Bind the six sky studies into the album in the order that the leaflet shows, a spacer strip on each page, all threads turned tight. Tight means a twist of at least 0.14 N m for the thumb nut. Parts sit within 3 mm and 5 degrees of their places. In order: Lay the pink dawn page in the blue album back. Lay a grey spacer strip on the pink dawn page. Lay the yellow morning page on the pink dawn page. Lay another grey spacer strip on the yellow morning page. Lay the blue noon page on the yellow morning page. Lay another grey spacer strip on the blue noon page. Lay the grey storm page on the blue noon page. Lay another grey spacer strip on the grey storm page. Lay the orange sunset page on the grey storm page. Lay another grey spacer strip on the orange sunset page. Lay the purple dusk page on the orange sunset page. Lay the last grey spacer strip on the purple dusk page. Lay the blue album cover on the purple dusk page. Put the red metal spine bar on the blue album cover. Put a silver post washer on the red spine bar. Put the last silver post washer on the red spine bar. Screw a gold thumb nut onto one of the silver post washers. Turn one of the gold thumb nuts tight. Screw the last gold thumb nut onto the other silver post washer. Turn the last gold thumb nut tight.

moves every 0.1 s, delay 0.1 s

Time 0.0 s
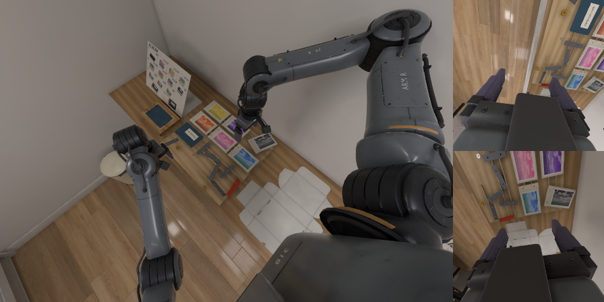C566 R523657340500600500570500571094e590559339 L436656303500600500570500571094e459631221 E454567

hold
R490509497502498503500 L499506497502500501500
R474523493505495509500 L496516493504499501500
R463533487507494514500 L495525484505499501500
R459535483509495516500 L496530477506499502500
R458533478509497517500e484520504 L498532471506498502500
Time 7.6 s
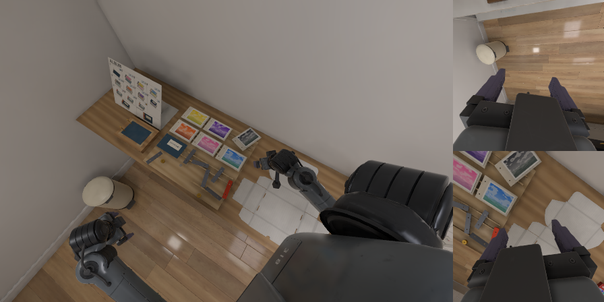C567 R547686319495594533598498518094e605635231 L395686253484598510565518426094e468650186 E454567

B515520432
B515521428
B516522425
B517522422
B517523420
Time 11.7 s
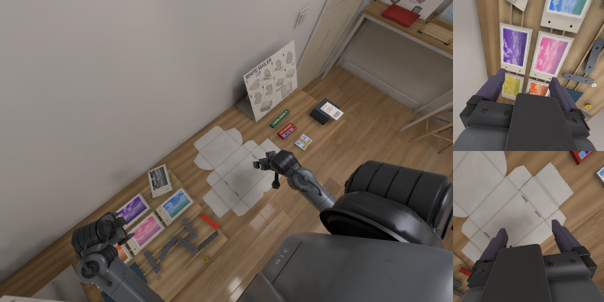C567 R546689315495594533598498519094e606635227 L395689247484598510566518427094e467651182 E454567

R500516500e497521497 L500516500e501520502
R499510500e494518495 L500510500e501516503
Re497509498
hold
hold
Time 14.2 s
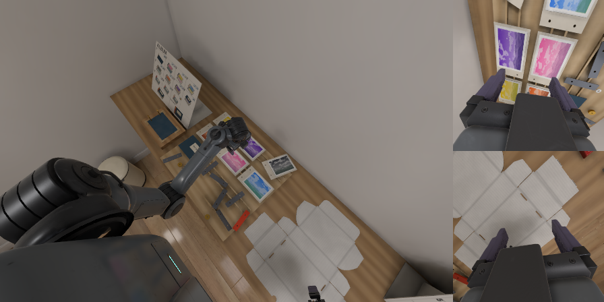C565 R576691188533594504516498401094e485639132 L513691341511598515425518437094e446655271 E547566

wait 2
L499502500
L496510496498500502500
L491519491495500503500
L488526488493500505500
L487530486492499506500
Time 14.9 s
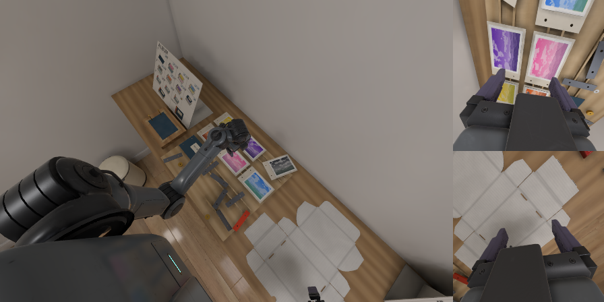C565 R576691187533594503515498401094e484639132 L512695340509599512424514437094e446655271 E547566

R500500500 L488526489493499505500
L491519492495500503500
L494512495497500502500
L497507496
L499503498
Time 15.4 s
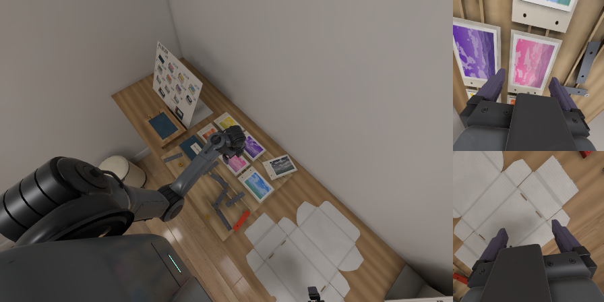C565 R576691187533594503515498401094e484639132 L507707334501600501424501435094e446655269 E547566

L499501500
hold
hold
hold
L501508501497500503500
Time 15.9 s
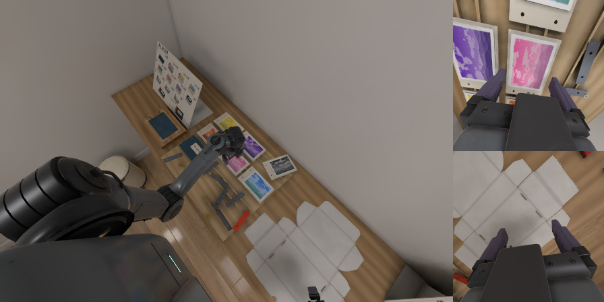C565 R576691187533594503515498401094e484639132 L506708334500600501424501435094e445655269 E547566

L501515502495500505500
L502513502497500504500
L500509500
L500508499
L500506499
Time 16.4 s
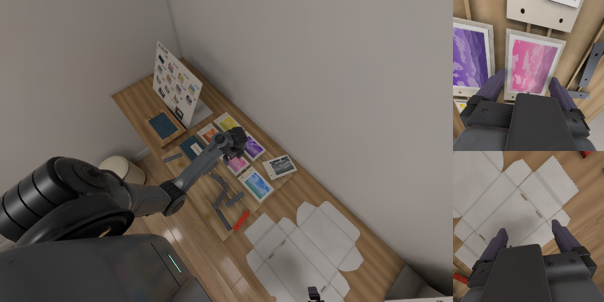C565 R576691187533594503515498401094e484639132 L507714334495600496424493435094e447654274 E547566

L499503500
L498501499
L498501498501500499500
L499502499502500498500
L499502499502500497500
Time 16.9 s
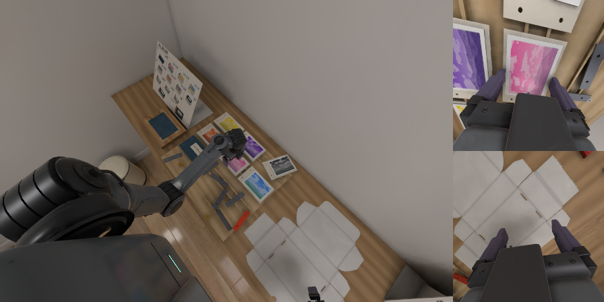C565 R576691187533594503515498401094e484639132 L506716334496600497424495435094e446655273 E547566

L499502500502500497500
hold
L500501500
hold
L500501500500500500488
hold
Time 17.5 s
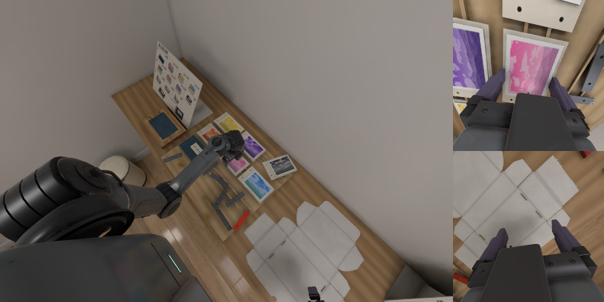C565 R576691187533594503515498401094e484639132 L506716334499600499424499435094e443655272 E547566

hold
L500501500500500500500
hold
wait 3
L500492500
L498483500
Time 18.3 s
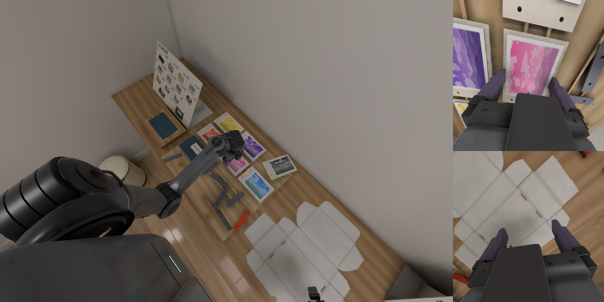C565 R576691187533594503515498401094e484639132 L506716334500600500424499435091e443655272 E547566

L490475502
L477472504
L459478506
L445486509
L438490512
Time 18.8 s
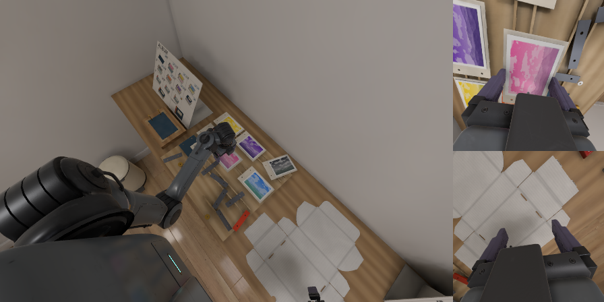C565 R576691187533594503515498401094e484639132 L492703336500600500424500435091e444656264 E547566

L438491517
L442490528
L447489538
L451489544
L452490545
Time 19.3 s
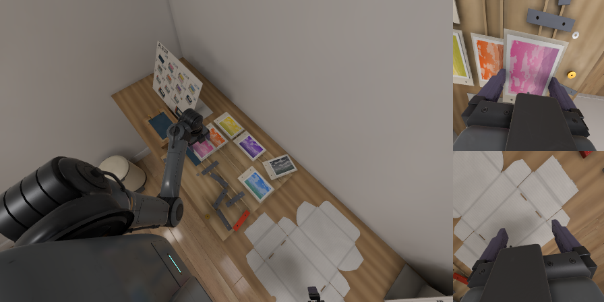C565 R576691187533594503515498401094e484639133 L463699348500600499424499435091e446655263 E547566

L452490545
L451490546
L451492546
L450494544
L451497542
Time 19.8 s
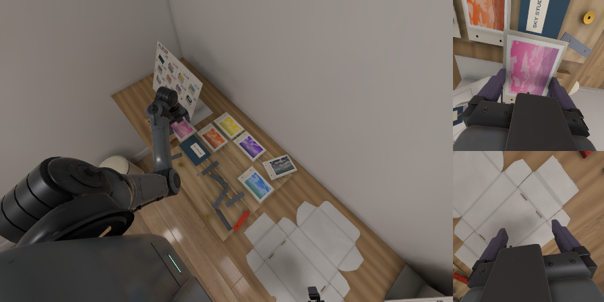C565 R576691187533594504515498401094e483639133 L436694372500600499424499435091e442652286 E547566

L453499539
L461500532
L472502524
L484505514
L493506507
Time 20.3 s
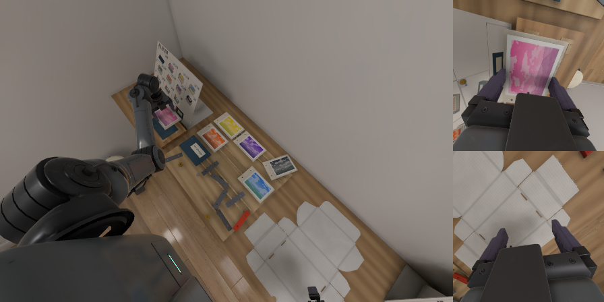C565 R575691187533594504515498401094e484639133 L414694391500600499424499435091e428644305 E547566

L497504503
hold
hold
hold
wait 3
L495500494
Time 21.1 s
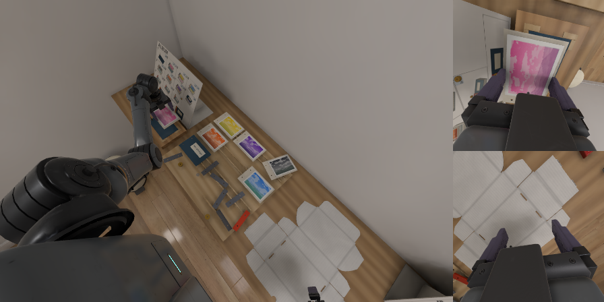C565 R576691187533594503515498401094e484639132 L412695393499600500424499435091e426643306 E547566

L489500488
L486501486
L488501488
L491500492
L494500495
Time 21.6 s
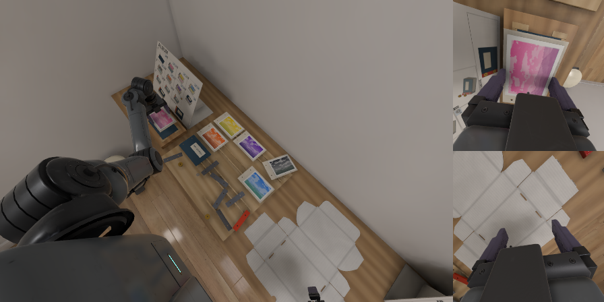C565 R575691187533594503515498401094e484639132 L406696387500600500424499435091e426645302 E547566

L497502498
L499504499
L500505500
L500505500
L500505500
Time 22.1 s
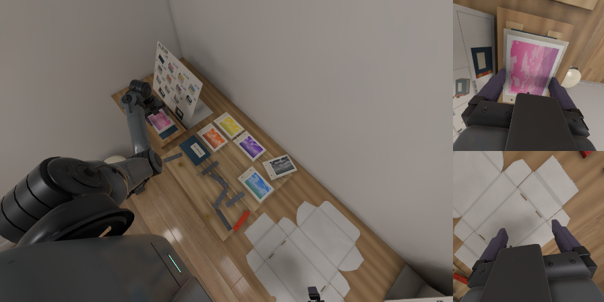C565 R576691187533594503515498401094e484639132 L405697386499600499424499435091e425646301 E547566

L500505500
hold
hold
hold
hold
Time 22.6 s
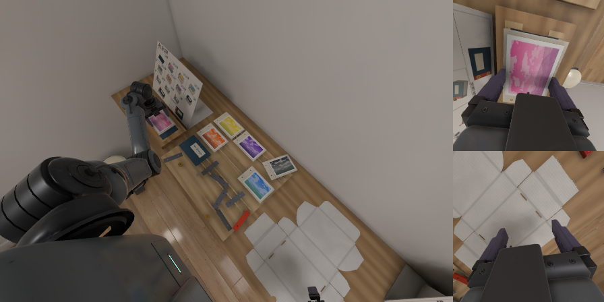C565 R576691187533594503515498401094e484639132 L405699386499600499424499435091e424646301 E547566

hold
L501507500
L500515500
L500517500
L500517500
L500516500
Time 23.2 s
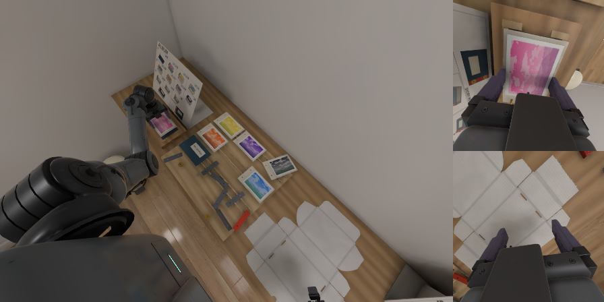C565 R575691187533594503515498401094e484639132 L405705386499600499424499435091e422646301 E547566

L499515500
L500511500
L500508500500500500510
hold
L500501500
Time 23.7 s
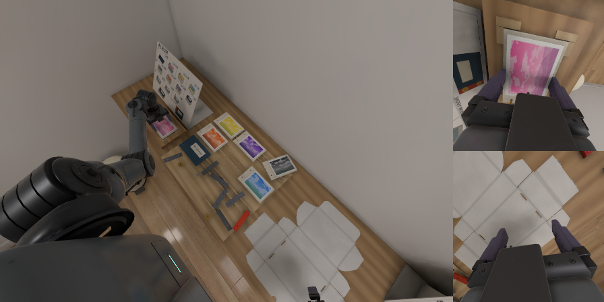C565 R576691187533594503515498401094e484639132 L405712386499600499424499435091e419646300 E547566

hold
hold
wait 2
L500486500500500500460
L500471500500500500460
L501465499500496500460
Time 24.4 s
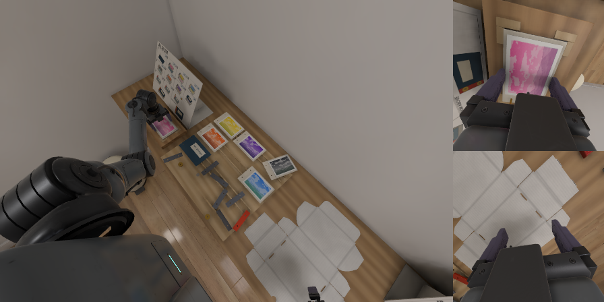C565 R575691187533594503515498401094e484639132 L405710386499600499424499435094e420646300 E547566

L502467496500489500460
L505478489499476500462
L507490483499464500500
L507500481500459500500
L507505482500458500500
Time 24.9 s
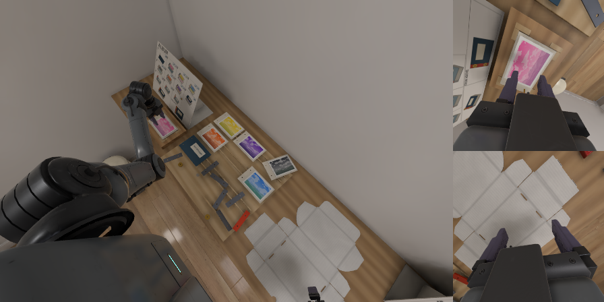C565 R576691187533594503515498401094e484639132 L407695381500600499451499413036e429649297 E547566

L507505483500458500500
L506505484500458500500
L506505485502458500500
L506505486504459499500
L506505487506458499500
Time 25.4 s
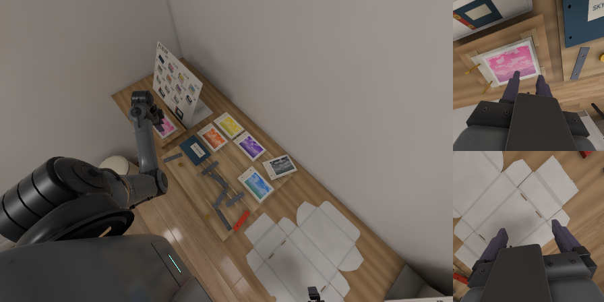C565 R576691187533594503515498401094e484639132 L410698372500600501529501404036e431653284 E547566

L505505487506458499500
L505505487505459499500
L505505487503459498500
L505504486501458497500
L505504486501458497500
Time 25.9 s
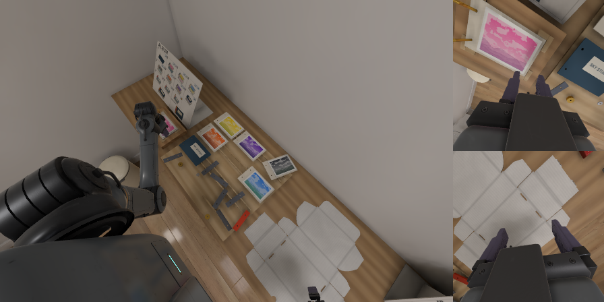C565 R576691187533594503515498401094e484639132 L413701365498599510589507455036e430656271 E547566

L505505486501458497500e489500489
L505505486500459497500
L506505486500459497500
L506505485499458496500
L506505484497458495500
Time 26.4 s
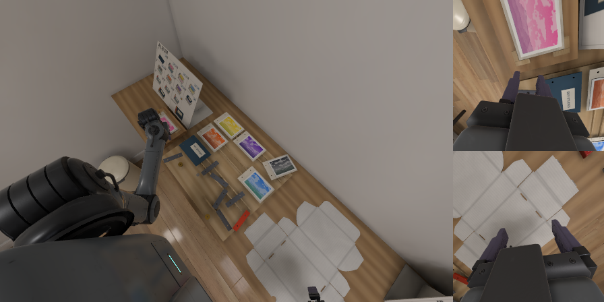C565 R575691187533594503515498401094e484639132 L416703357496600509594501533036e425656265 E547566

L506504484496458495500
L507504484496458496500
L507505483497458497500
L506506483498458499500
L507506483499458499500
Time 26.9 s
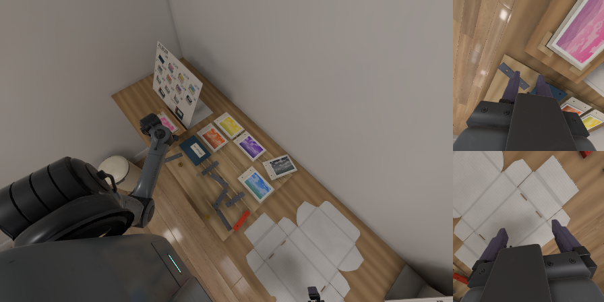C565 R576691187533594503515498401094e484639132 L420705349499600502548499588036e421655263 E547566

L507505482500459500500
L507505482500461500500
L505505485499469500500e499499490
L504504490499480500500e502500492
L502502495500490500500e500500496
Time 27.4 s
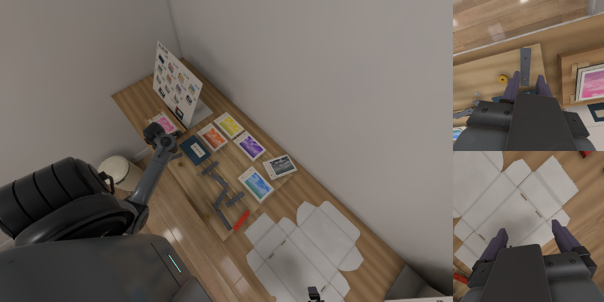C565 R576691187533594503515498401094e484639132 L423708339500600501473499596036e417655258 E547566

hold
hold
hold
hold
L500510501
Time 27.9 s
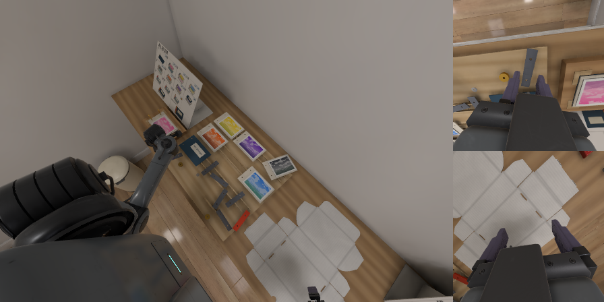C565 R576691187533594503515498401094e484639132 L424709337500600500461500592036e417655257 E547566

L499520501
L501521500
L501516499
L499510500500500500500
L499507500
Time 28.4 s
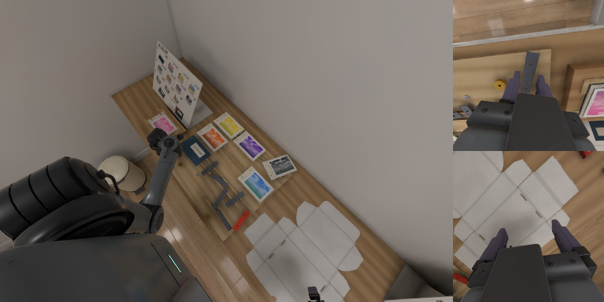C565 R576691187533594503515498401094e484639132 L424718337500600500461500592036e430656257 E547566

hold
hold
hold
L500500500500500500478
hold
hold
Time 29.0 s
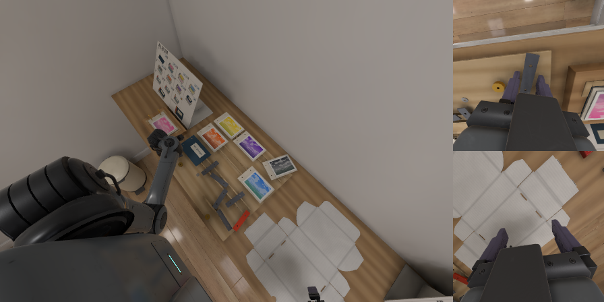C565 R576691187533594503515498401094e484639132 L424719337500600500461500592036e433656257 E547566

hold
hold
hold
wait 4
L500492500
L500482501500502500500
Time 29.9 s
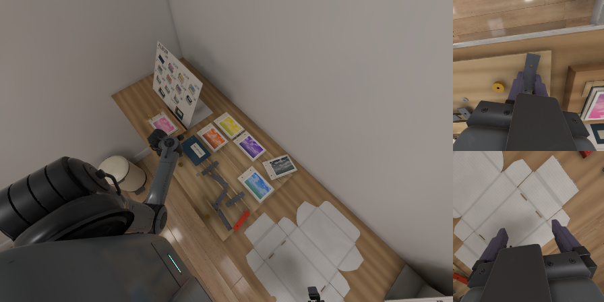C565 R576691187533594503515498401094e484639132 L424719337500600500461500592023e433656257 E547566

L497472505500514500500
L495466510500528500500
L493471519500538500500
L490479528500542500500
L489485533502543502500
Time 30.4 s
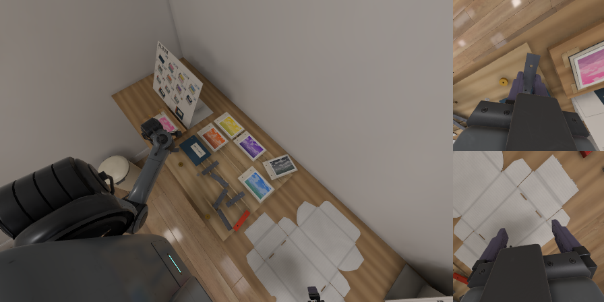C565 R575691187533594503515498401094e484639132 L422705342499600501497499600023e416655259 E547566

L487488533504543505500
L487489531505543507500
L487490531505544507500
L488490531504544507500
L489490531503543507500
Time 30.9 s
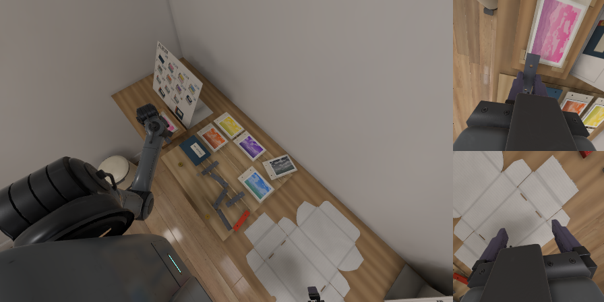C565 R575691187533594503515498401094e484639132 L415698360494599509573498569023e420655268 E547566

L488491530500542506500
L487492529497543505500
L485495529496543504500
L484497529495543502500
L482499530494543501500
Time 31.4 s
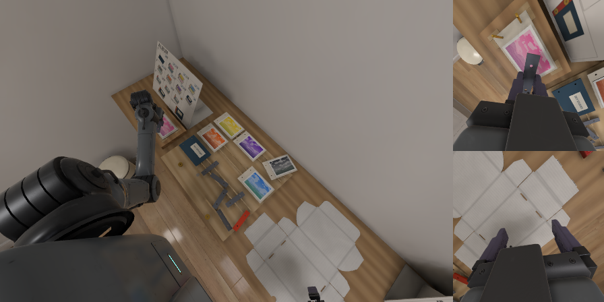C565 R576691187533594504515498401094e484639132 L407694378494599512599507484023e425654281 E547566

L480499532494542501500
L478500534494537500500
L478501535494530499500
L482505528496518499500
L488509518498506500500
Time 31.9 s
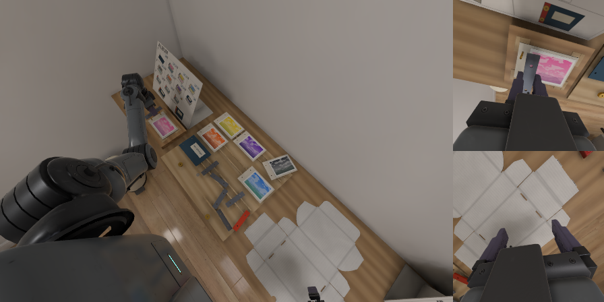C565 R575691187533594504515498401094e484639132 L396694396501600502566501425023e421643306 E547566

L495511507
L498509503
L499507502500499500500
L499506501
hold
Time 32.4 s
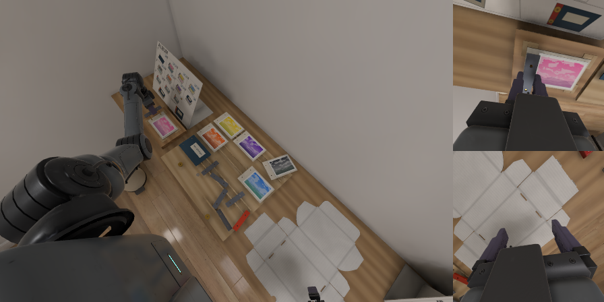C565 R576691187533594503515498401094e484639132 L393699400501600500565500424023e418637313 E547566

hold
hold
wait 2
L501495499
L502489497
L505490493
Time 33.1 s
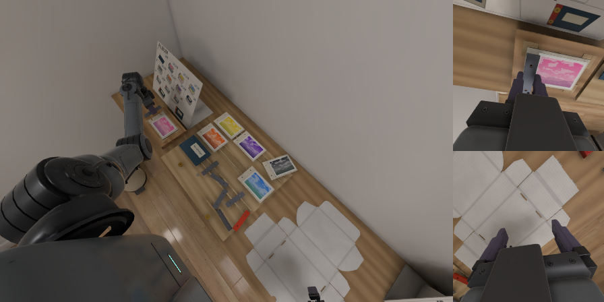C565 R576691187533594503515498401094e484639132 L394698400501600500565500424023e418637313 E547566

L509496489
L509500490499501500500
L506501494
L502500498
hold
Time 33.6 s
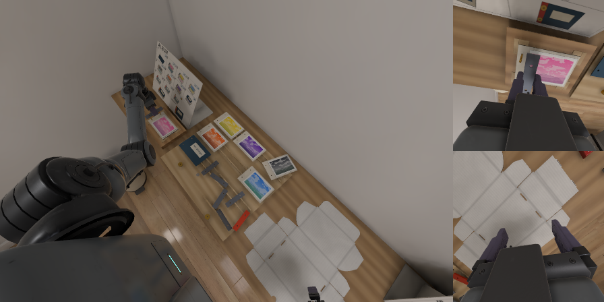C565 R575691187533594503515498401094e484639132 L397696395500600500565500424023e420641308 E547566

hold
hold
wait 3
L495500505
L490501511
L490501511501499501500
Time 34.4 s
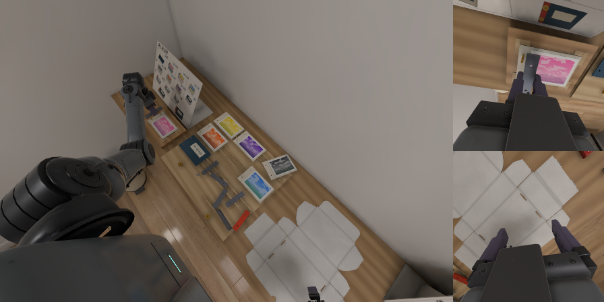C565 R576691187533594503515498401094e484639132 L396696397500600500565499424023e420640309 E547566

L494501507
L498503502500500500500
L499504501
L499505501
L500505500
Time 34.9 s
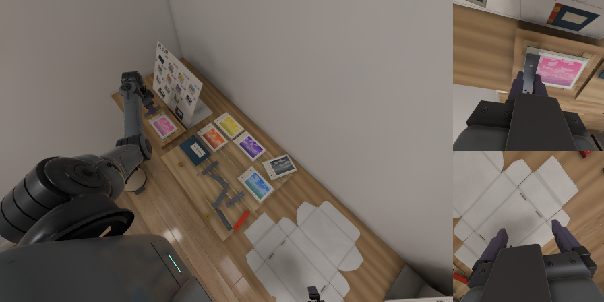C565 R575691187533594503515498401094e484639132 L393698400500600500565500424023e418637312 E547566

L501505500
L500505500
L500503500
hold
hold
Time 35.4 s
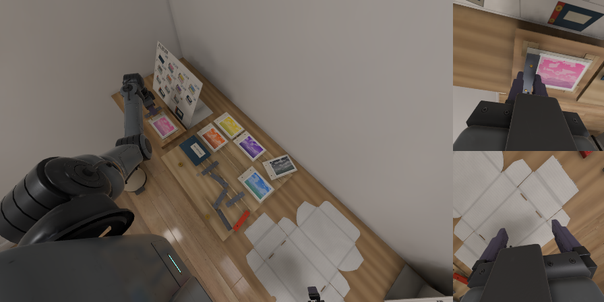C565 R576691187533594503515498401094e484639132 L393700400500600500565500424023e417637313 E547566

hold
hold
L499509500
L500518500
L500521500
L500520500
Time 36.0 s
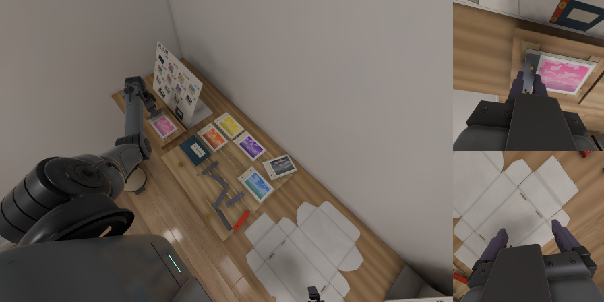C565 R576691187533594503515498401094e484639132 L393704400500600500565500424023e417637313 E547566

L500516500
L500510500500500500510
L500505500500500500507
hold
hold
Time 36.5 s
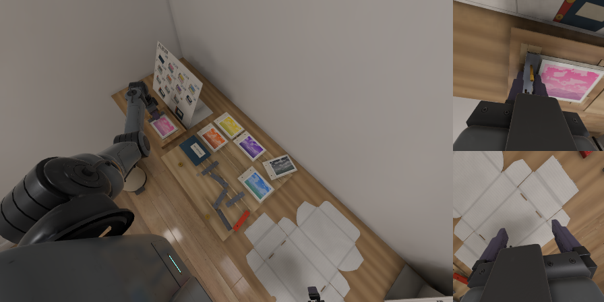C565 R576691187533594503515498401094e484639132 L393711400500600500565500424023e416635315 E547566

hold
hold
hold
hold
L500485500500500500540
L501470499500500500540
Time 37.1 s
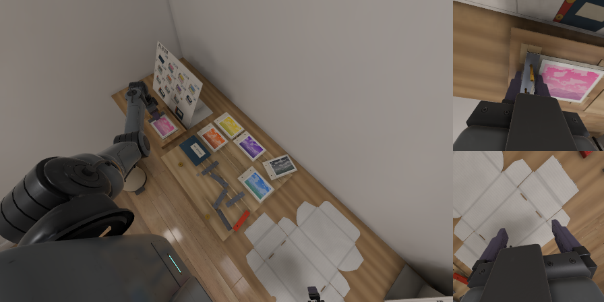C565 R576691187533594503515498401094e484639132 L393711400500600500565500424030e416635314 E547566

L505462498501502500540
L512464493500505500540
L527476484499509500540
L542490475500513500540
L553500469502517500537
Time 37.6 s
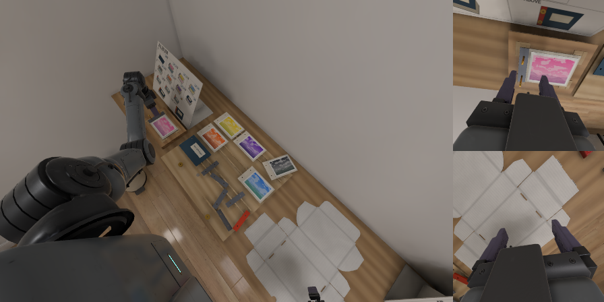C565 R575691187533594503515498401094e484639132 L399694396500600501559501419057e421641308 E547566

L557504466503520500500
L557506465501522500500
L555508464499523500500
L555509463497524500500e517510465
L556510463497525500500e514508468
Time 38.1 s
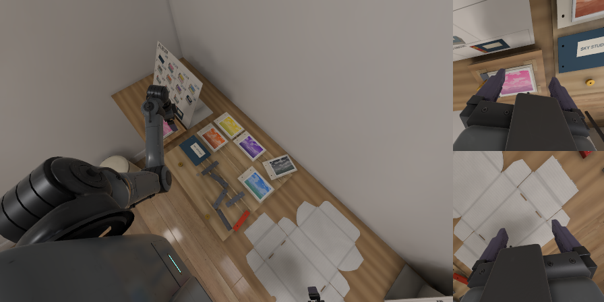C565 R576691187533594503515498401094e484639132 L429696378500600503525503403094e435652287 E547566

L556510463498525500500
L555509463499525500500
L553509467499524500500
L551509474499522500500
L547508495500520499500
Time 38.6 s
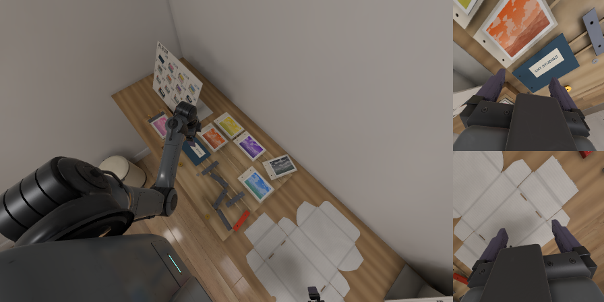C565 R576691187533594503515498401094e484639132 L459701358500600501478500402094e441655271 E547566

L544507518500519499500
L544506536500520500500
L546506544500521500500
L546506546500520499500
L544506544500518499500
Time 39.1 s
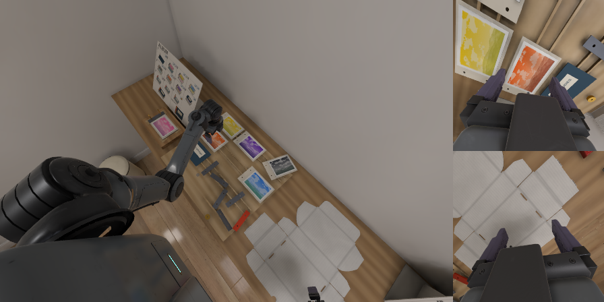C565 R575691187533594503515498401094e484639132 L484705368499600500443500418094e446651288 E547566

L535505536500514499500
L526504527500510499500
L517503517501506500500
L510501510501503500500
L504501505
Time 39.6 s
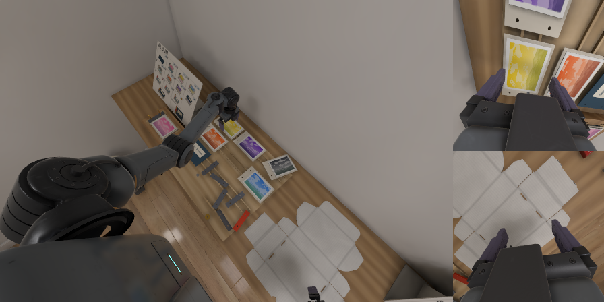C565 R576691187533594504515498401094e484639132 L502708385499600500425499434094e455636312 E547566

L501500502500501499500
hold
hold
hold
L501508501498500503500
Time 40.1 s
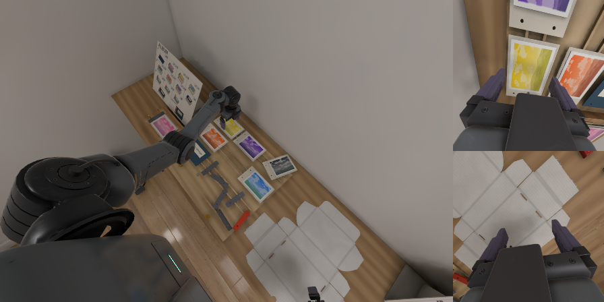C565 R576691187533594503515498401094e484639132 L503708386500600500423500436094e456635313 E547566

L502515502497500505500
L501513502498500503500
L499509500499500501500
L498508499
L500506500
